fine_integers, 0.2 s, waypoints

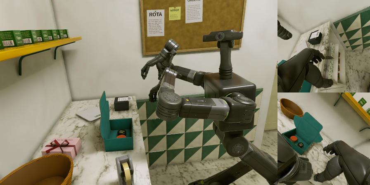R 418 -125 311, 16 3 -99, 96 21 17, 83, tips 15 -2 124, 21 96 127, 4 96 125, -13 96 122, -27 96 106. L 375 -108 153, 0 0 -100, -65 76 0, 71, tips 16 -4 125, 21 -90 126, 4 -90 125, -13 -90 121, -27 -89 109. Base. Camera 420 964 608, 7 -94 -34, -100 -5 -7
41780,-12540,31077,19051,23520,1951,8338,1501,-238,12448,2059,9581,12707,390,9619,12520,-1266,9643,12157,-2719,9624,10643,37544,-10841,15326,10837,-29450,-22,7060,1622,-421,12466,2115,-9004,12551,399,-8956,12518,-1260,-8957,12139,-2714,-8909,10918,0,0,0

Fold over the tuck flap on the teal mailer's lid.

41772,-12536,31086,19051,23518,1946,8364,1506,-189,12451,2108,10030,12522,394,9638,12520,-1262,9702,12154,-2742,9721,10616,37530,-10837,15350,10841,-29452,-24,5846,6922,-5221,10966,2415,-12704,11151,399,-11856,12417,-1360,-10657,12039,-3014,-9609,10718,-4,1,0
